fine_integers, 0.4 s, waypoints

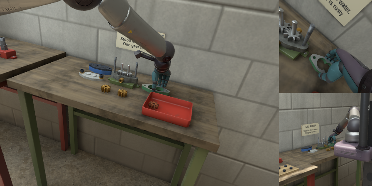R 550 -516 18, -1 0 -100, 99 -11 -1, 51, tips 16 15 125, 21 82 125, 4 81 125, -13 79 122, -27 84 111. Base. Camera -213 -498 389, 88 6 -47, 14 -98 14
54955,-51612,1800,-23401,-20890,43,5129,1640,1517,12456,2096,8189,12533,363,8104,12531,-1263,7899,12151,-2690,8386,11064,0,0,0

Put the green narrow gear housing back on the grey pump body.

55122,-50725,14270,-23402,-20951,41,3678,1904,6413,10492,1986,5239,11879,411,6436,12134,-1258,7225,12012,-2752,8674,11030,4,-10,1
